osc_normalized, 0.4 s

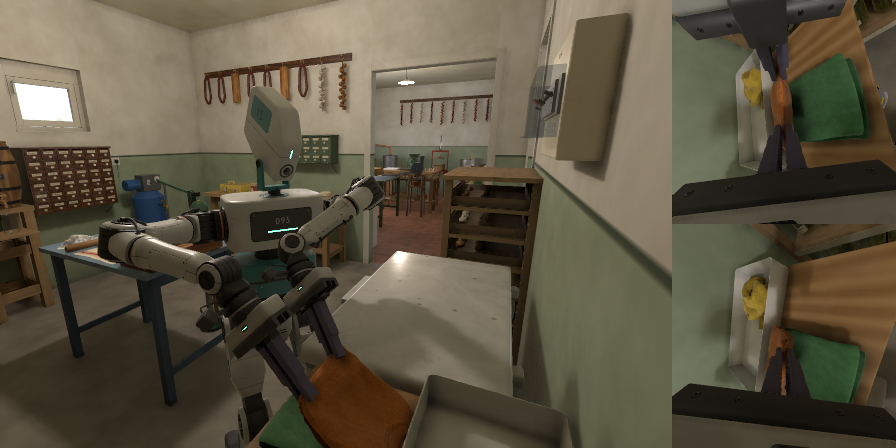R 695 -144 970, 58 40 -71, -56 -43 -70, 7. L 625 -52 975, 76 7 -65, -56 -43 -71, 7. Base. Camera 1145 -311 1388, -87 44 -24, 45 89 -1

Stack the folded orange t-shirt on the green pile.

[-0.062, -0.050, -0.058, 0.000, 0.000, 0.000, 0.92, -0.061, -0.045, -0.057, 0.000, 0.000, 0.000, 0.90, 0.000, 0.000, 0.000]
